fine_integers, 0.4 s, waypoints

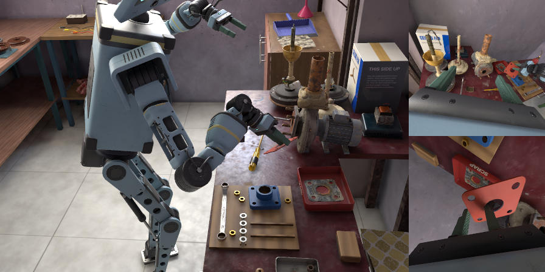R 481 -356 942, 67 -36 -65, -13 81 -58, 33. L 491 167 1180, 64 -67 -39, -72 -69 0, 90. Base. Camera -49 -1456 1773, 18 82 -55, 97 -25 -6
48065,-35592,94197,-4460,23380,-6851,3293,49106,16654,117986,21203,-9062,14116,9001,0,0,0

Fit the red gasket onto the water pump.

50781,-26660,96415,-8519,19854,-8835,14,49090,16664,118015,21188,-9055,14093,9001,-7,9,0
